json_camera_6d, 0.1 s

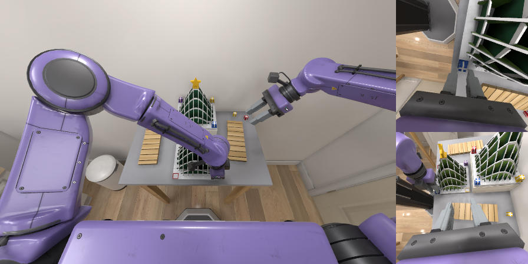R 208 -60 511, -62 48 62, -10 -83 55, 40. L 83 175 565, 15 58 80, 0 -81 59, 24. Base. Head 0 54. Camera 1502, 0 -58 -81
{"right": {"position": [0.208, -0.060, 0.511], "rotation": [-0.779, -0.281, -0.561, -0.097, -0.829, 0.550], "gripper": 0.040}, "left": {"position": [0.083, 0.175, 0.565], "rotation": [-0.989, 0.083, 0.120, 0.003, -0.811, 0.585], "gripper": 0.024}, "base": [0.000, 0.000, 0.000], "head": [0.006, 0.951]}

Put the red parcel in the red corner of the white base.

{"right": {"position": [0.216, -0.067, 0.538], "rotation": [-0.775, -0.103, -0.623, -0.275, -0.833, 0.480], "gripper": 0.040}, "left": {"position": [0.081, 0.137, 0.514], "rotation": [-0.989, 0.089, 0.121, -0.001, -0.810, 0.586], "gripper": 0.024}, "base": [0.000, 0.000, 0.000], "head": [0.008, 0.949]}
